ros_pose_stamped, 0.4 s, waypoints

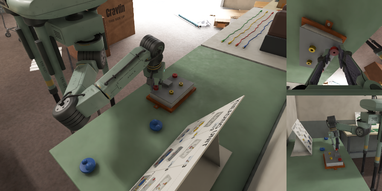R 518 132 87, -13 27 -96, -91 -42 0, 25. Base. Camera 943 -399 622, -52 54 -66, 74 67 -3
pose: {position: {x: 0.5184, y: 0.1320, z: 0.0867}, orientation: {x: -0.833, y: 0.533, z: 0.127, w: 0.079}}
gripper: {position: 0.0252}
base: {forward: 0.0000, left: 0.0000, turn_left: 0.000}

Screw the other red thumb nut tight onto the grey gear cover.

pose: {position: {x: 0.5186, y: 0.1314, z: 0.0758}, orientation: {x: -0.832, y: 0.534, z: 0.127, w: 0.079}}
gripper: {position: 0.0168}
base: {forward: -0.0002, left: 0.0001, turn_left: 0.000}
